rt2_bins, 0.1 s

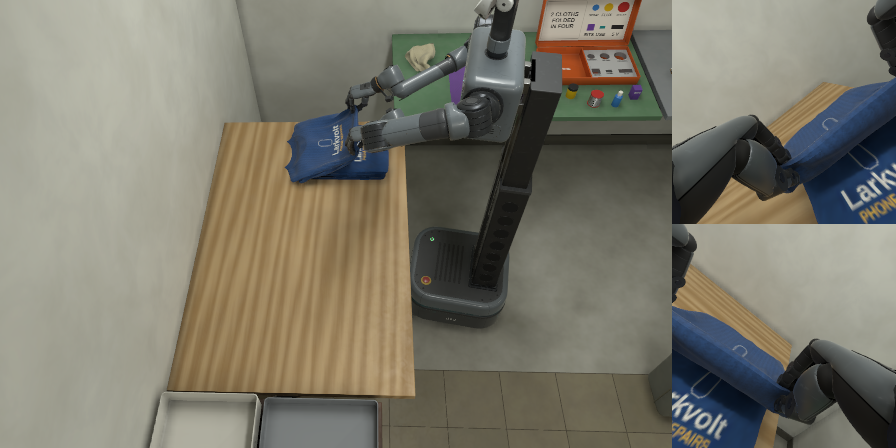R 543 -212 156, 27 5 -96, 94 18 28, 3, tips 12 32 124, 24 50 125, 6 52 126, -13 50 122. L 501 -8 154, 27 6 -96, -94 -18 -27, 4, tips 21 -31 124, 24 -52 125, 6 -51 124, -13 -48 121. Base. Camera 167 1461 1758, 16 -56 -81, -97 -22 -5

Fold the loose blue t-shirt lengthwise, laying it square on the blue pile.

0 123 127 123 128 128 128 255 128 128 128 128 128 128 128 128 128 128 128 128 123 127 123 128 127 128 254 128 128 128 128 128 128 128 128 128 128 128 128 128 128 128
